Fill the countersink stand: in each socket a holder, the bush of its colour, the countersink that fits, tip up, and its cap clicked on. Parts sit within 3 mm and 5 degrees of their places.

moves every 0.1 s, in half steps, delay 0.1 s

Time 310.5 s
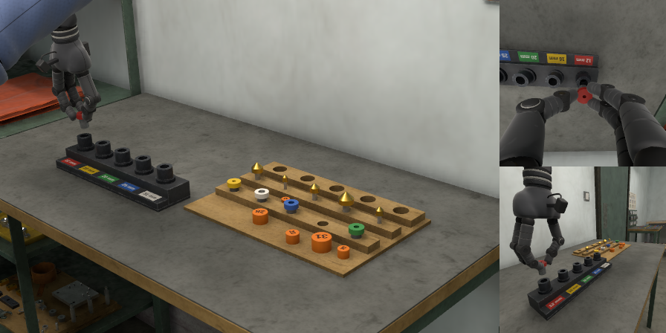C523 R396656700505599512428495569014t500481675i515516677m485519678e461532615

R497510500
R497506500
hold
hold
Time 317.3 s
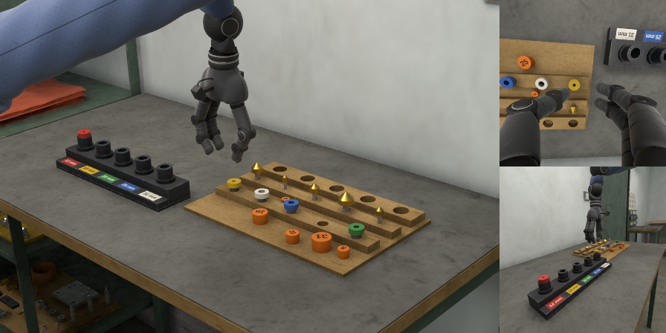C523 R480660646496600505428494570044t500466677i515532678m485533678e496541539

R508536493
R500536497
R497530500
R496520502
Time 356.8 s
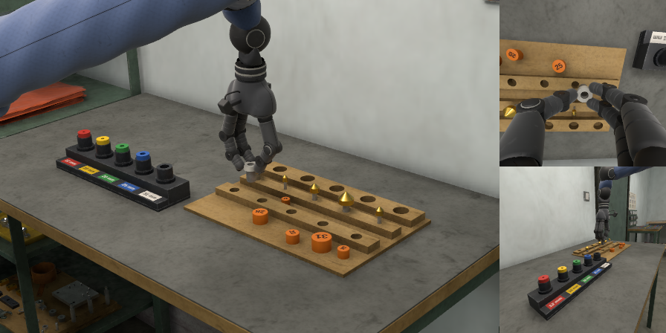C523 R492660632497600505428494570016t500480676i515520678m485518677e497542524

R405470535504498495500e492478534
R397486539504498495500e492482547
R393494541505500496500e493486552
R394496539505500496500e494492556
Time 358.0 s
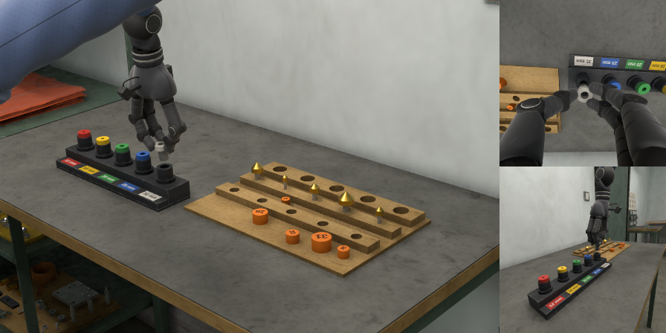C523 R447657649505599512427495568016t500480675i515519677m485517677e491532551

R497506500
R497502500
hold
R497498500
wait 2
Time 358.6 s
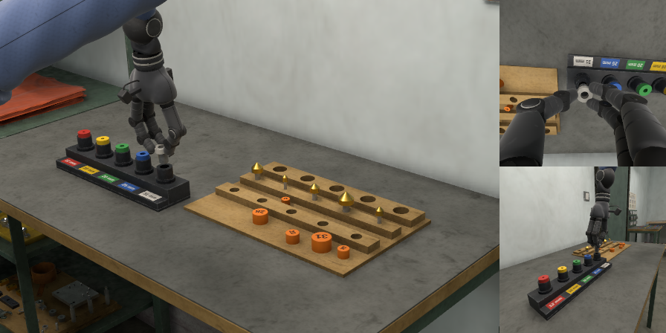C523 R447658650504599513427494568016t500480675i515519677m485517677e492533551

hold
R499504502
R500510503
R499510502
R497506500
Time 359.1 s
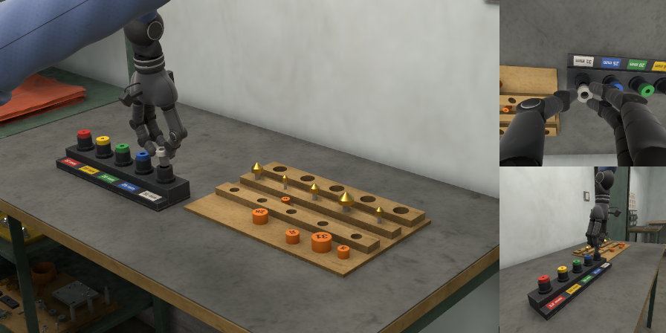C523 R447660650504599513427494568016t500480675i515519677m485517677e492534552

R497502498
R495502496
R494502495
R492502497
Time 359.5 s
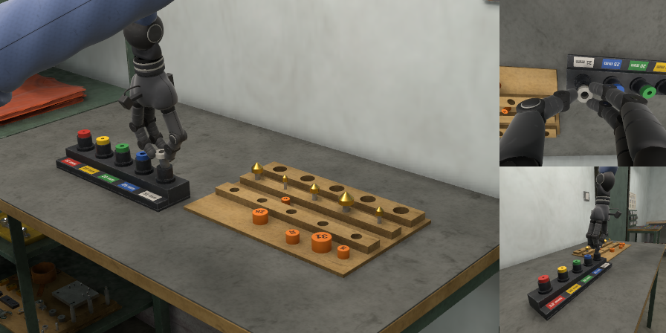C523 R447661649504599513427494568015t500480675i515519677m485517677e492535552

R497502500496500502500
R499504504495500504500
hold
R497500500499500502500
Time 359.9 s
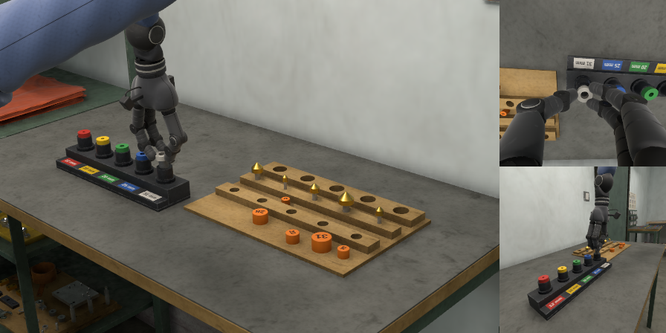C523 R447662650503599511427495569015t500480675i515519677m485517677e493536553

hold
hold
hold
hold
R500500503495500504500
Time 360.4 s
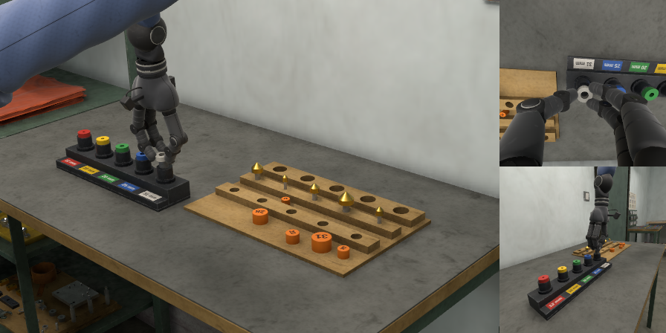C523 R447662650502599510427495569015t500480675i515519677m485517677e493536553

R501504506492500507500
R501510506492500507500
R500514503494500505500
R499512502
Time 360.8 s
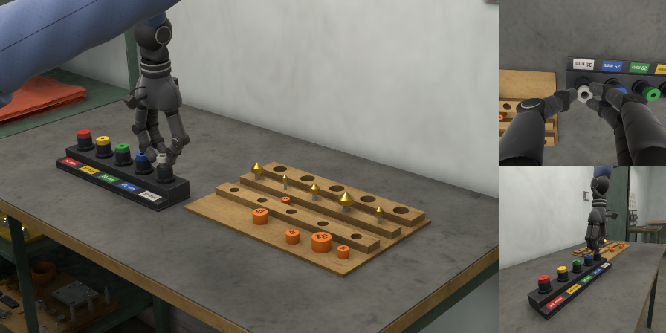C523 R447664650499600506428495569015t500480675i515519677m485517677e493538555

R497508500
hold
hold
hold
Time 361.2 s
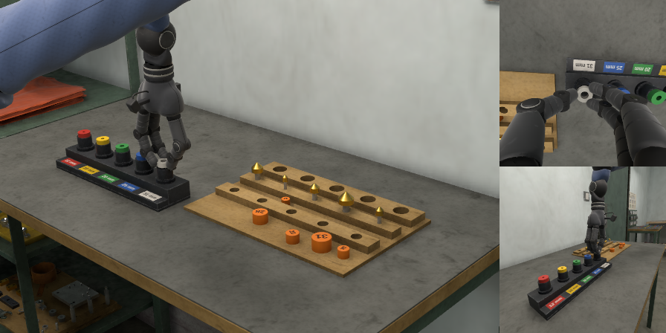C523 R448666650497600505428495569015t500480675i515519677m485517677e494539556

R499500502t500519492i500484494m500484494
Rt500507497i500495498m500494498
Rt500499500i500501500m500501500
R497498500t500498500i500502500m500502500
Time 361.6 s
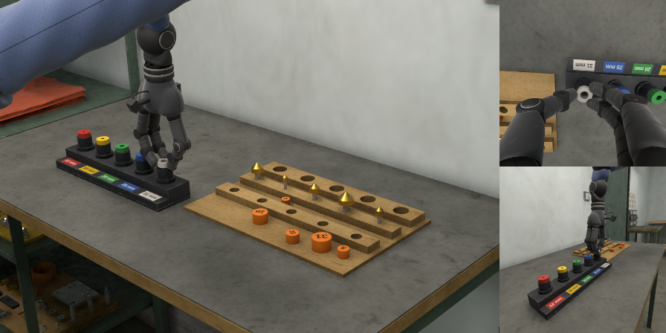C523 R448666650497600505428495569017t500479676i515520677m485517677e494540556

R497494500t500498500i500503500m500504500e498494496
R497486500t500497500i500503500m500504501
R496474499i500503500m500503500
R498464499m500504500
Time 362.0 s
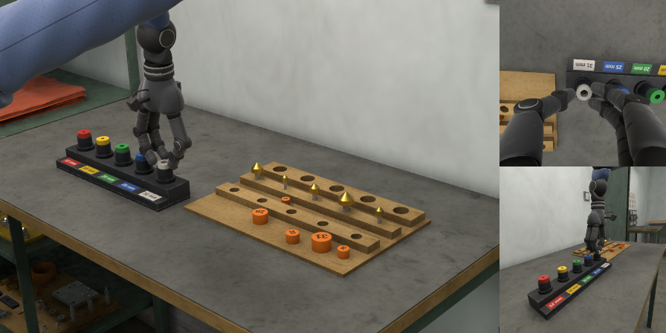C523 R448665650497600505428495569024t500476676i515523678m485521677e493538556

R506466499t500498500m500504500
R513476500i500501500
R530488498
R549494495502500501500
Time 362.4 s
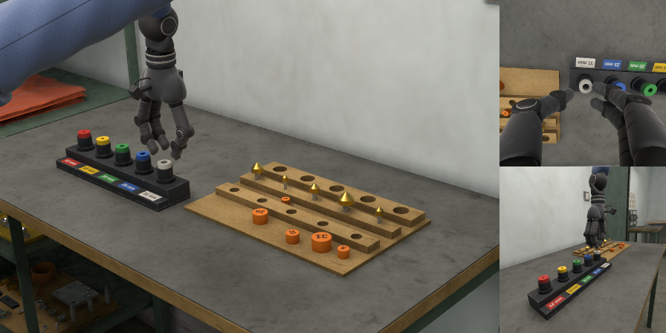C523 R450659650497600505428495569029t500473676i515525678m485525677e492535553

R570496494e512512459
R586498490e510510457
R595496492502502501500e509512459
R601498490e511516460
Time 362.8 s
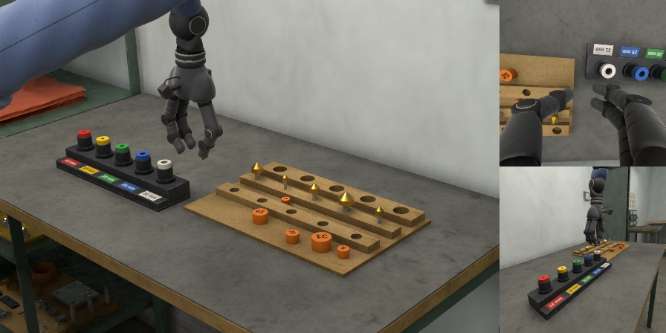C523 R466659648496600506428493569030t500473676i515526678m485525678e494537545

R603496491502500501500e508514466
R601498490
R600496491500500500500
R600498491500500500500
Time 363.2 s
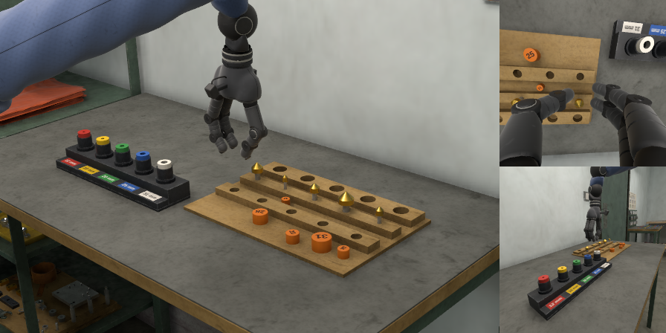C523 R488659646494600506428491569030t500473676i515526678m485525678e496539538

R589498493
R576498493501502498500e504508495
R555500494501502498500e502506497
R538506496e504510501
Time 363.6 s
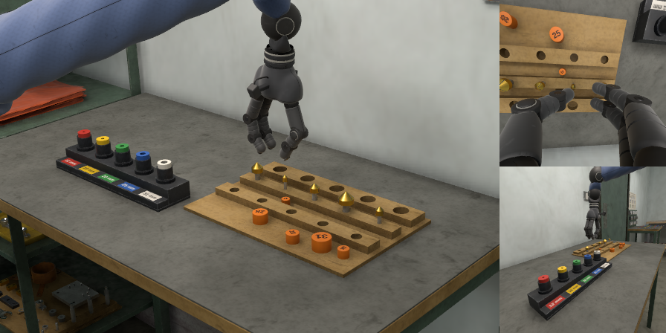C523 R507659645493600507429490569030t500473676i515526678m485525678e497542535

R518518499500500500500e506516505
R507526500
R500530500
R497524500
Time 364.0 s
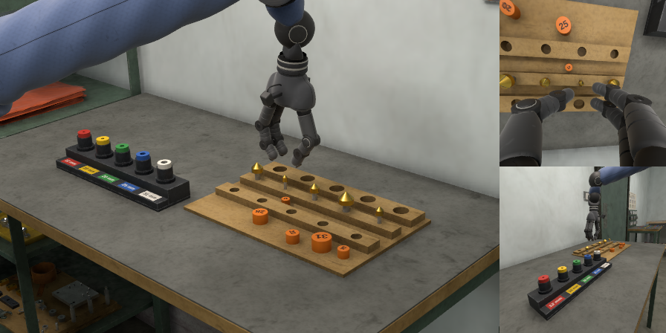C523 R511664644492599507429490569030t500473676i515526678m485525678e498544536

R496514499
R497506500
hold
hold
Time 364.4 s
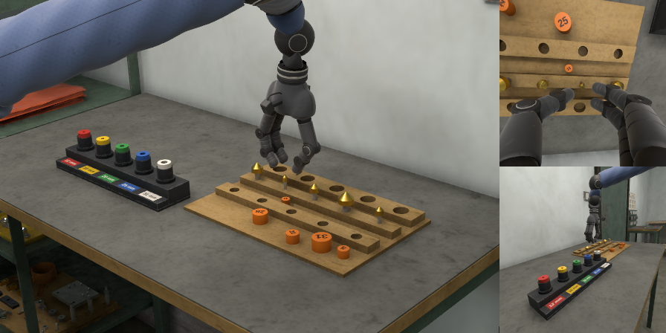C523 R511667644493599507429490569030t500473676i515526678m485525678e498546536

hold
R496504499t500504500i500496500m500496500
R496514499
R497522500i500496500
R497524500t500504500i500496500m500496500
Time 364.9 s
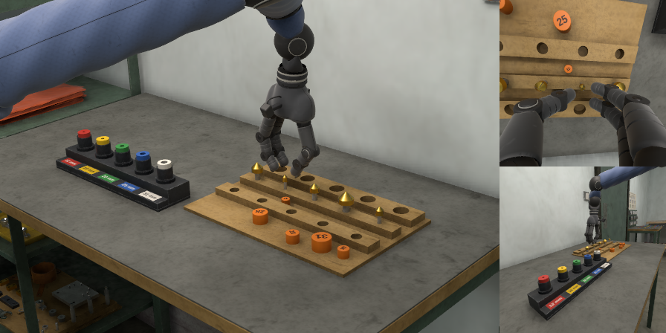C523 R511670644493599507429490569023t500476676i515523678m485522678e499547536

R497520500i500496500m500496500
R498514499t500504500i500496500
R498508499t500504500i500496500m500496500
Ri500496500m500496500
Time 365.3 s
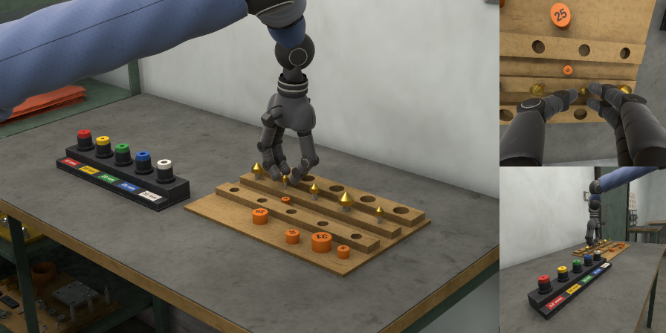C523 R511674644493599507429490569015t500480676i515518678m485518678e500550537

R497498500t500504500i500496500
Rt500504500i500496500m500496500
Ri500496500m500496500
Rt500504500i500496500
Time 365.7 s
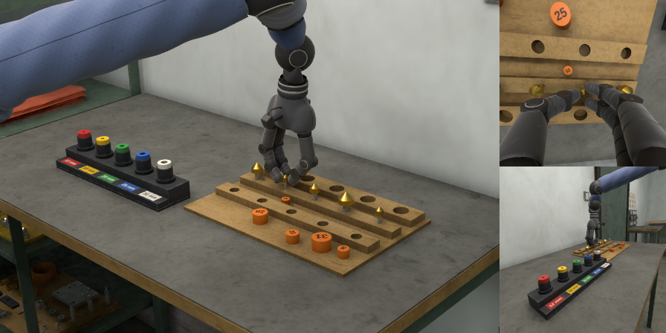C523 R511675644493599507429490569007t500485676i515514678m485514678e500550537

Rt500499500i500501500m500496500
Ri500501500m500496501
Rt500498500
Rt500501500i500499500m500501500
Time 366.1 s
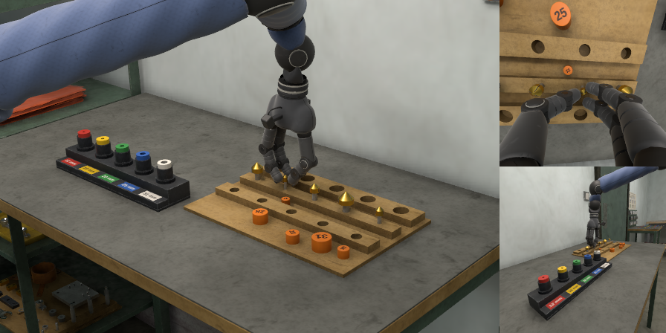C523 R511675644493599507429490569005t500484676i515514678m485510678e500550537

Rt500505498i500495498m500498498
Rt500509497i500492497m500495497
Rt500499500i500499500m500499500
Rt500502499i500496499m500498500
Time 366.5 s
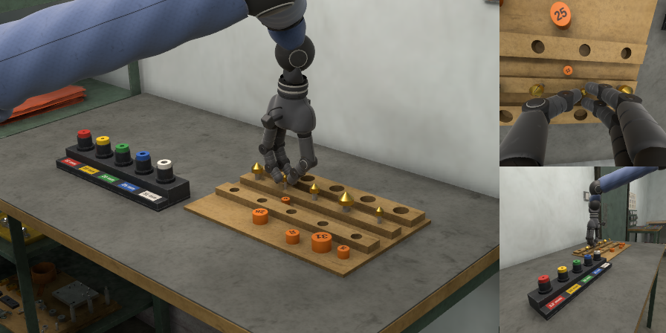C523 R511675644493599507429490569000t500487675i515513678m485507676e500550537

Rt500506498i500493498m500496499
Rt500510496i500491496m500494497
hold
Ri500490496m500496498
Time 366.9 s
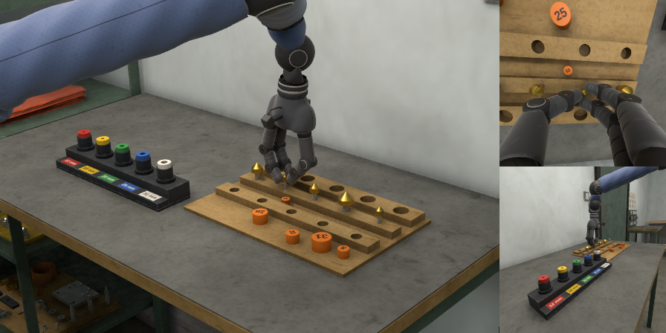C523 R511675644493599507429490569000t500488675i515513678m485503675e500550537

Rt500508497m500497499
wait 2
R497492500e498494503
R497486500
R493468502
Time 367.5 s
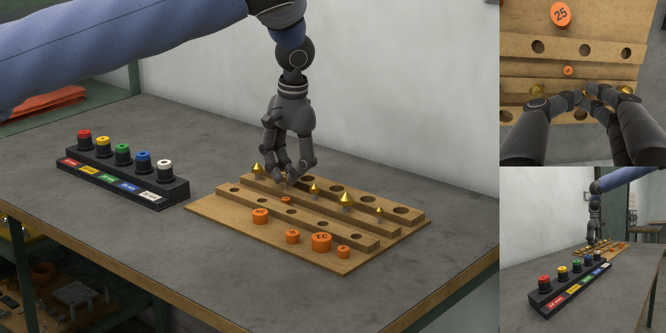C523 R511675644493599507429490569000t500489675i515513678m485502675e500550537

R490450503
R480432510
R465424516
R448426525e485462513
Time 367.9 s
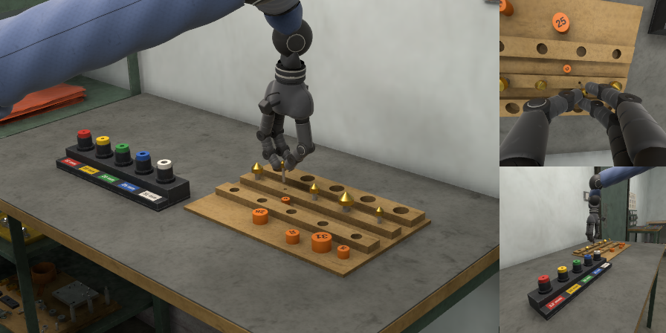C523 R510665645493599507429490569000t500489675i515513678m485502675e498545536

R430432535e484464523
R415452541e487474533
R406470546e490484543
R403486547e491490548
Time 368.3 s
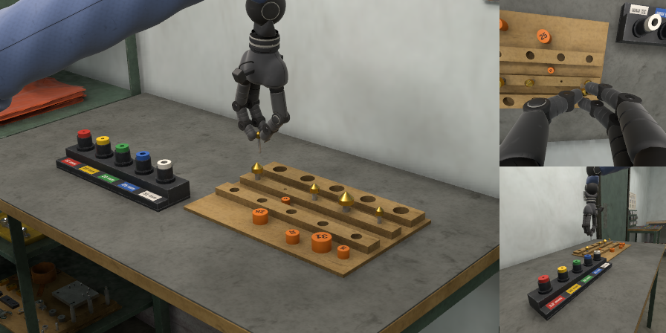C523 R496652652493599507429490569000t500489675i515513678m485502675e495537540

R402494548e493496552
R403498547e493500552
R402498548e492502557
R401496547e489502560
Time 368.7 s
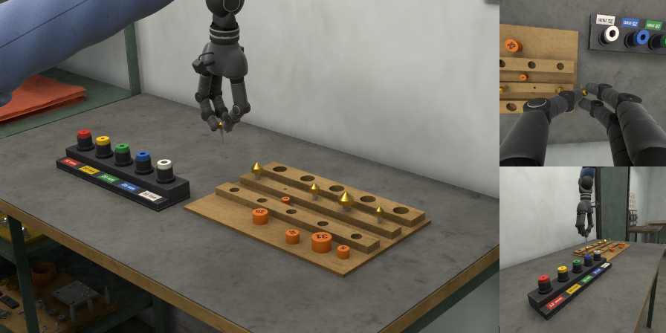C523 R476651662493600507429490569000t500489675i515513678m485502675e492535551

R401496547e486498560
R401498547
R402498548
R402498548e480502568
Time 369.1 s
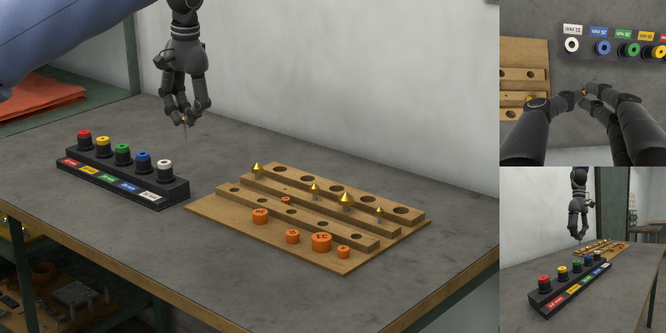C523 R456651672493600507429491569000t500489675i515513678m485502675e489533565

R401498547502498501500e475500569
R401498547e472498569
R401496547
R402496548
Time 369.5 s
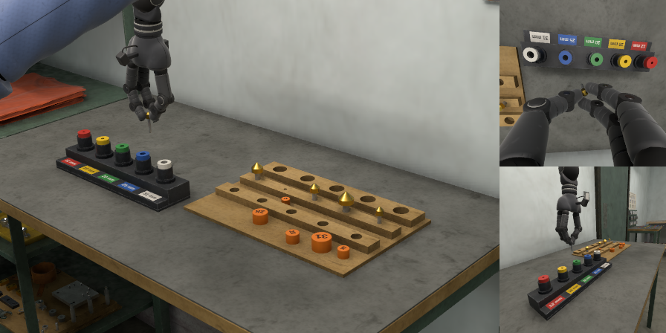C523 R436651682493600507428490569000t500489675i515513678m485502675e483532580

R399498549
R403498547e461504574
R405498545e456500570
R413498541e458504564
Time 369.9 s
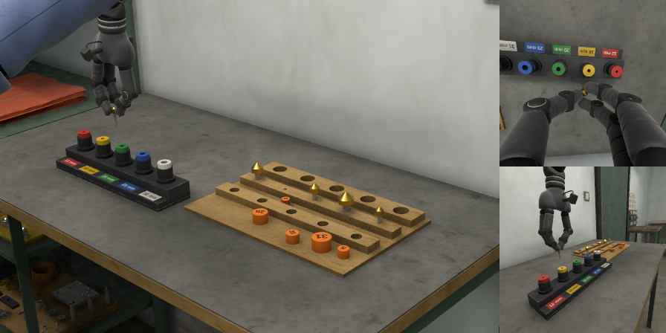C523 R415651692493600507428490569000t500489675i515513678m485502675e474533597

R425498535e464508556
R442498529e473506542
R460502519
R475508509
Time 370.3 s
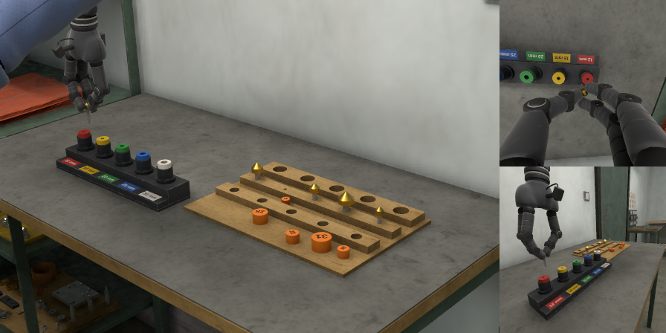C523 R400651700493600507428490569000t500489675i515513678m485502675e466532609

R488510503
R494510501
R497510500
Rt500507497i500489495
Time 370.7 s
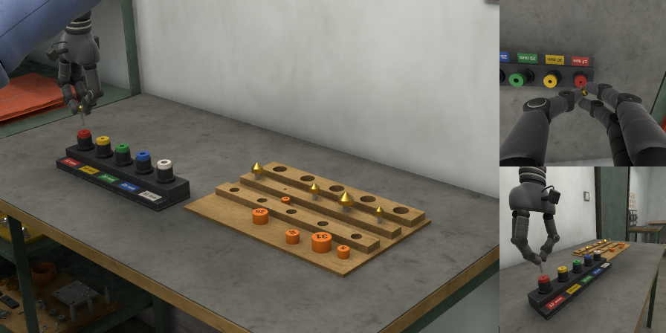C523 R397653702493599507428490569000t500489675i515513678m485502675e465534612

R497502500
R497500500
hold
hold
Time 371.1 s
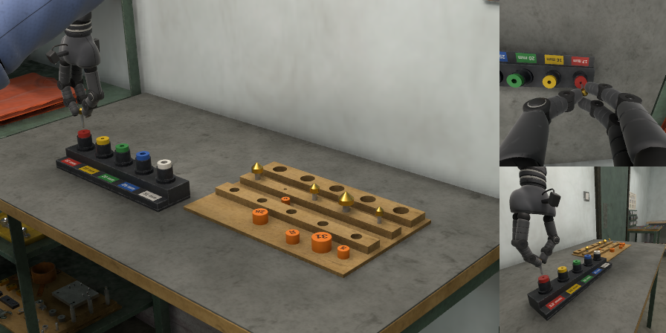C523 R397654702493599507428490569000t500488675i515513678m485502675e465535612

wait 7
R498500499
hold
hold
hold
R496502499
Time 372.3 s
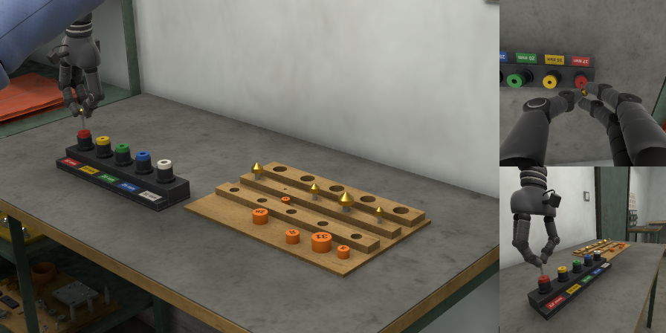C523 R397654701493599508428490569000t500488675i515513678m485502675e465535612

R497504498
R497508498
R498508499
R497508500
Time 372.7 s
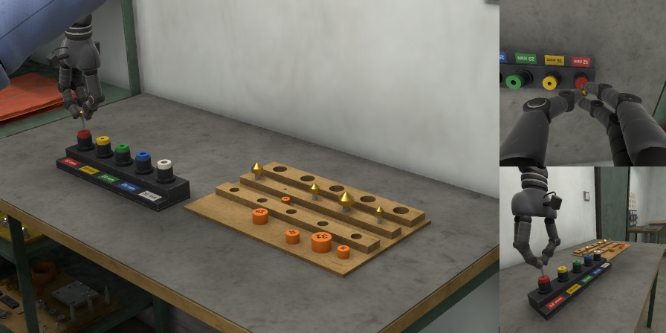C523 R397656701493599507428490569000t500488675i515513678m485502675e465536612

R497508500
R496508499
R497506500
R497502500
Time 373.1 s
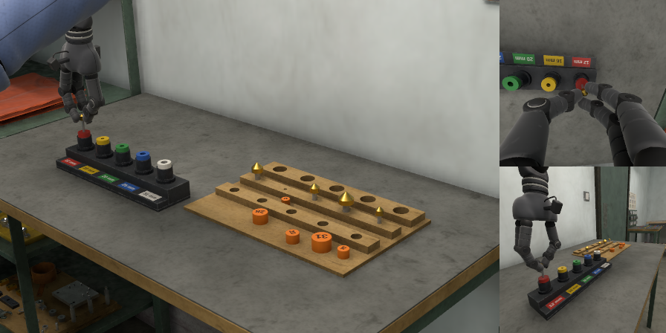C523 R397658701493599507428490569000t500488675i515513678m485502675e466537613

hold
hold
hold
R497502500
R498508499503500500500
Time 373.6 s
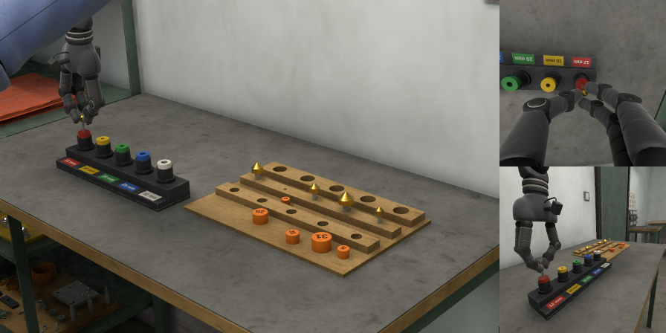C523 R397658701493599508428490569000t500488675i515513678m485502675e466538613

R497514498504500501500
R497516498504500501500
R498514499
R497512500
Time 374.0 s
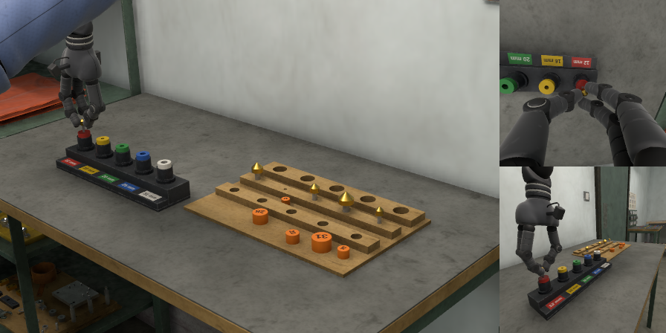C523 R397661701492599510428488568000t500488675i515513678m485502675e468540612

R497506500
hold
hold
R497498500t500505498i500491497m500498500
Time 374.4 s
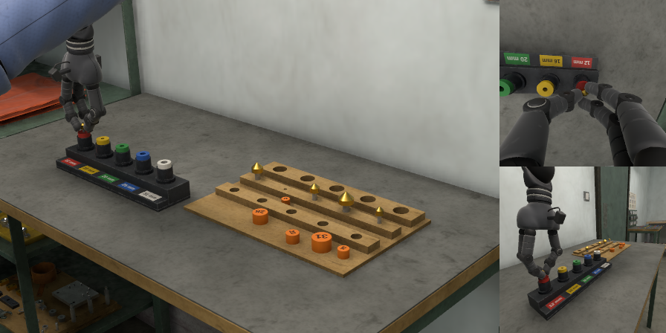C523 R397663701492599510428488568000t500488675i515513678m485502675e468541613

R497500500t500502499i500497499m500499500
Rt500499500i500501500m500501500
R497496500t500498500i500502500m500503500
R497490500t500497500i500503500m500504500e500494497
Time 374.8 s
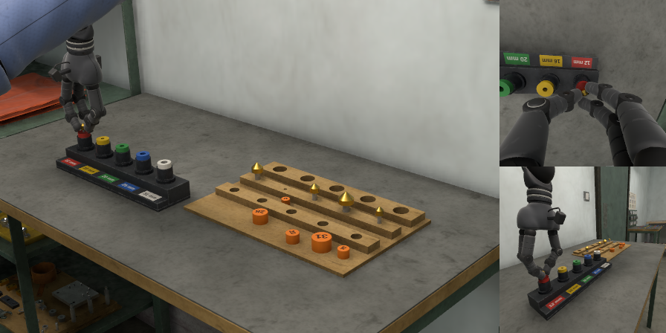C523 R397663701492599510428488568000t500487676i515514678m485502675e468542613

R497486500t500496500i500504500m500505500e499490494
R498476499t500487501i500512500m500518502e499486492
R498466499t500486501i500512500m500521502e501484488
R504466495m500518502e504484485
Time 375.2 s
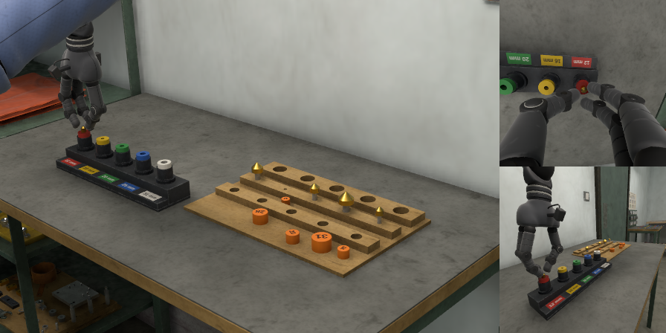C523 R397661701492599510428488568009t500482676i515519678m485509676e467539612

R513478490m500510501e512494481
R530490480m500505501e520496470
R548496471t500499500e531500456
R565498459e542504442
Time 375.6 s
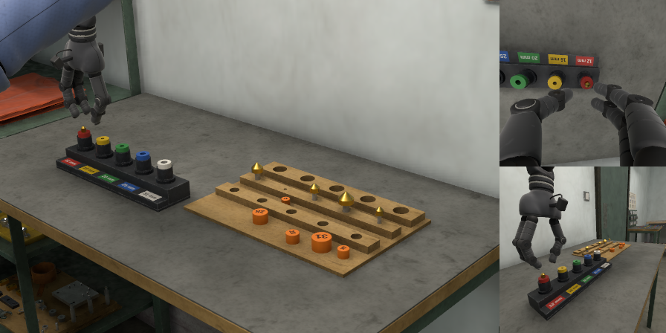C523 R401656698493599510428488568033t500471677i515528678m485527678e469536607

R579498450e548504428
R588498444e548502421
R588500444e545504419
R588498444e542506419
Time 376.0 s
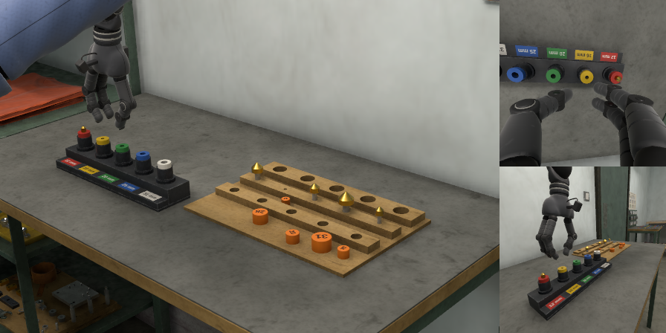C523 R417656688492599510428487568035t500471677i515528678m485528678e479536592

R590498443e538504418
R592496442e535504416
R591496441498500499500e531506418
R590498443e527510422
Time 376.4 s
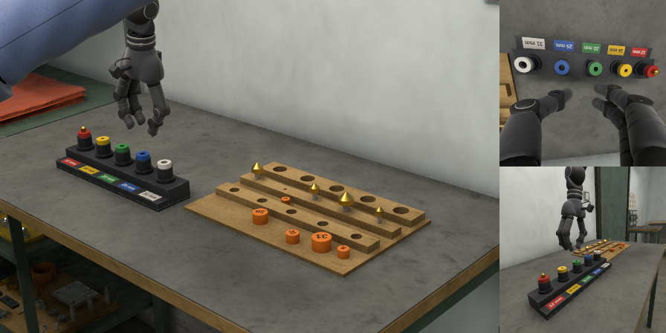C523 R437656676492599510428487568035t500471677i515528678m485528678e487536574

R590498443e524510423
R590498443e520510425
R588496444498502499500e517506425
R591498444e514508430
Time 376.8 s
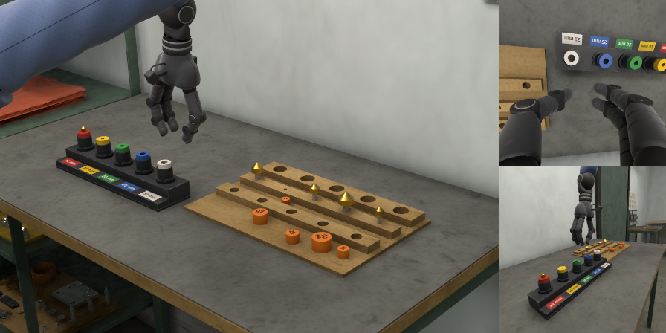C523 R456656664492599510428487568035t500471677i515528678m485528678e493538556

R590498443e512508429
R591498441
R590496443498500499500
R592496442497500498500e506510439
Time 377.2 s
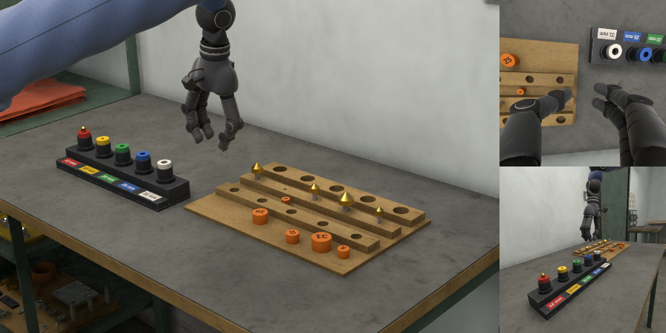C523 R476656651492599510429487569035t500471677i515528678m485528678e496539539

R591496441e503506444
R590496443e503508447
R588498444e502510451
R590498443e501510456
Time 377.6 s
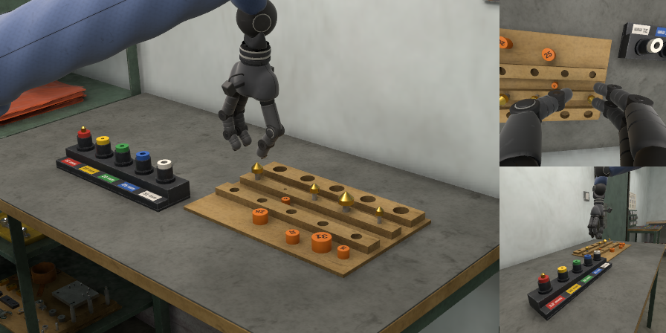C523 R496656639492599509428488569035t500471677i515528678m485528678e496541526

R590498443e501510460
R591496444e501510463
R591498441e500510470
R590496443
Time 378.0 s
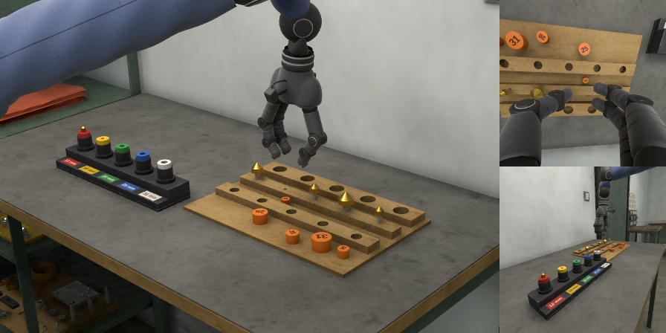C523 R516656627492599508428488569035t500471677i515528678m485528678e496542516

R590496443
R588496444497500498500
R588498444e500506493
R580498448e501504496
